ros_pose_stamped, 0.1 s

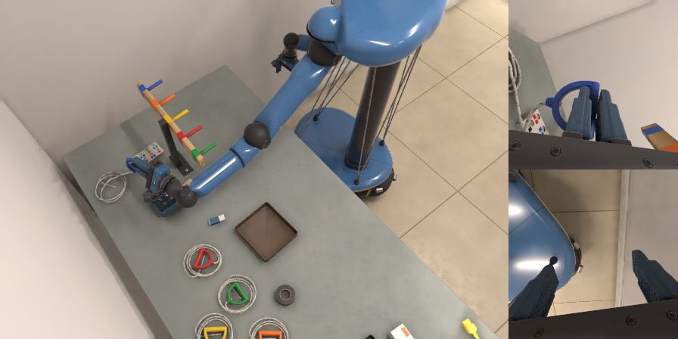R 320 -144 577, 8 2 -100, 91 -41 7, 94. L 592 724 947, 96 -25 8, -19 -45 87, 12. Base. Camera -106 1311 2191, 21 -47 -86, -94 -34 -4
right_pose: {position: {x: 0.3198, y: -0.1445, z: 0.5775}, orientation: {x: 0.839, y: 0.542, z: 0.041, w: 0.013}}
right_gripper: {position: 0.0940}
left_pose: {position: {x: 0.5921, y: 0.7241, z: 0.9471}, orientation: {x: 0.623, y: 0.267, z: 0.581, w: 0.451}}
left_gripper: {position: 0.0124}
base: {forward: 0.0000, left: 0.0000, turn_left: 0.000}

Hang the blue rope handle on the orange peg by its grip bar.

right_pose: {position: {x: 0.3196, y: -0.1453, z: 0.5774}, orientation: {x: 0.839, y: 0.542, z: 0.042, w: 0.012}}
left_pose: {position: {x: 0.5919, y: 0.7228, z: 0.9486}, orientation: {x: 0.623, y: 0.266, z: 0.581, w: 0.450}}
left_gripper: {position: 0.0001}
base: {forward: -0.0220, left: -0.0463, turn_left: 0.039}
